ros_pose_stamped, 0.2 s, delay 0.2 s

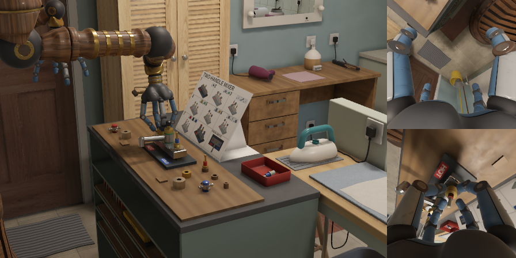R 659 136 112, 0 -22 -98, 99 -14 3, 41, tips 0 -30 179, 31 0 179, 0 30 179, -31 0 178. L 343 487 283, 0 0 -100, 0 -100 0, 195, tips 0 110 179, 110 0 179, 0 -110 179, -110 0 179. Base. Camera -133 -1830 884, 40 85 -35, 90 -43 -1
right_pose: {position: {x: 0.6587, y: 0.1364, z: 0.1122}, orientation: {x: 0.750, y: 0.652, z: -0.070, w: 0.084}}
right_gripper: {position: 0.0413}
right_thumb: {thumb_x: 0.0000, thumb_y: -0.0305, thumb_z: 0.1787}
right_index: {index_x: 0.0311, index_y: -0.0004, index_z: 0.1793}
right_middle: {middle_x: -0.0002, middle_y: 0.0304, middle_z: 0.1787}
right_ring: {ring_x: -0.0306, ring_y: -0.0002, ring_z: 0.1784}
left_pose: {position: {x: 0.3425, y: 0.4867, z: 0.2825}, orientation: {x: 1.000, y: 0.000, z: -0.001, w: 0.001}}
left_gripper: {position: 0.1954}
left_thumb: {thumb_x: 0.0000, thumb_y: 0.1097, thumb_z: 0.1788}
left_index: {index_x: 0.1098, index_y: 0.0000, index_z: 0.1788}
left_middle: {middle_x: 0.0000, middle_y: -0.1098, middle_z: 0.1788}
left_ring: {ring_x: -0.1098, ring_y: 0.0000, ring_z: 0.1788}
base: {forward: 0.0000, left: 0.0000, turn_left: 0.000}

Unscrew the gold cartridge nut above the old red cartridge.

right_pose: {position: {x: 0.6582, y: 0.1355, z: 0.1099}, orientation: {x: 0.936, y: 0.334, z: -0.034, w: 0.100}}
right_gripper: {position: 0.0411}
right_thumb: {thumb_x: 0.0000, thumb_y: -0.0298, thumb_z: 0.1787}
right_index: {index_x: 0.0309, index_y: -0.0004, index_z: 0.1793}
right_middle: {middle_x: -0.0002, middle_y: 0.0306, middle_z: 0.1787}
right_ring: {ring_x: -0.0308, ring_y: -0.0002, ring_z: 0.1784}
left_pose: {position: {x: 0.3424, y: 0.4868, z: 0.2828}, orientation: {x: 1.000, y: 0.000, z: -0.001, w: 0.001}}
base: {forward: 0.0000, left: 0.0001, turn_left: 0.000}
